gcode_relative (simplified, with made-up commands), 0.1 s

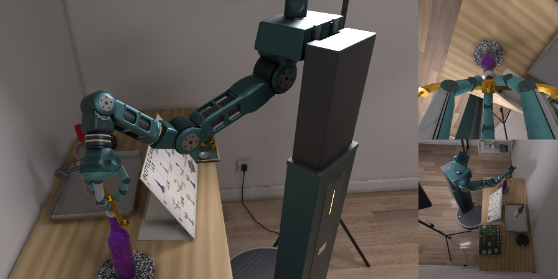R 164 568 308, 0 0 -100, 73 -69 0, 26, tips 0 -21 152, 19 11 151, -18 10 152. Base. Camera -511 856 901, 61 -59 -52, -70 -71 -2

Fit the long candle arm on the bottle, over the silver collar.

G91 G1 X-0.3 Y-0.2 Z-6.2 A0.0 B0.0 C0.0 S11.3
